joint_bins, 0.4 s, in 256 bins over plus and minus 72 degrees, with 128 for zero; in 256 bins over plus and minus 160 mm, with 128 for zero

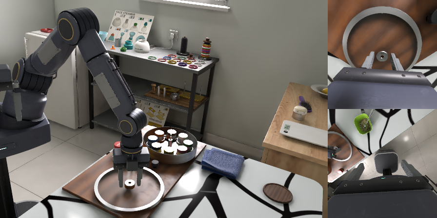R joints -27 39 21 73 -27 86 52, 444 44 328, 0 0 -100, 0 -100 0, 110. L joints 4 46 -33 93 9 37 -53, 462 401 35, 0 0 -100, 34 94 0, 47. Torso joints 494. Base. Camera 1133 45 655, -75 52 -42, 53 84 9

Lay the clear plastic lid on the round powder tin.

128 128 128 128 128 128 128 255 128 128 128 128 128 128 128 58 128 128 128 128
